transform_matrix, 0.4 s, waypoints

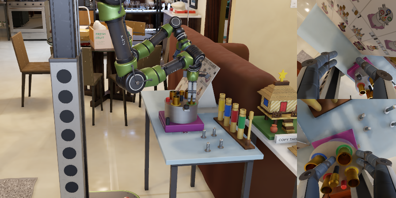R 476 33 926, -1 -5 -100, -18 -98 5, 49, tips 0 -36 146, 12 31 147, -12 31 147. L 491 359 1009, 0 1 -100, 70 -72 -1, 45, tips 0 32 146, 12 -30 147, -12 -31 147. Base. Camera 103 -1560 1501, 9 94 -34, 100 -9 1
right matrix: 0.984 -0.176 -0.009 0.476 -0.176 -0.983 -0.045 0.033 -0.001 0.046 -0.999 0.926; gripper: 0.049; thumb: 0.000 -0.036 0.146; index: 0.012 0.031 0.147; middle: -0.012 0.031 0.147
left matrix: 0.716 0.698 0.001 0.491 0.698 -0.716 0.011 0.359 0.008 -0.007 -1.000 1.009; gripper: 0.045; thumb: 0.000 0.032 0.146; index: 0.012 -0.030 0.147; middle: -0.012 -0.031 0.147
base: 0.000 0.000 0.000

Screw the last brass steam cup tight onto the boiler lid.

right matrix: 0.979 0.203 0.008 0.480 0.203 -0.978 -0.049 0.040 -0.003 0.050 -0.999 0.925; gripper: 0.047; thumb: 0.000 -0.032 0.145
left matrix: 0.716 0.698 0.001 0.490 0.698 -0.716 0.011 0.359 0.009 -0.007 -1.000 1.009; middle: -0.012 -0.032 0.147
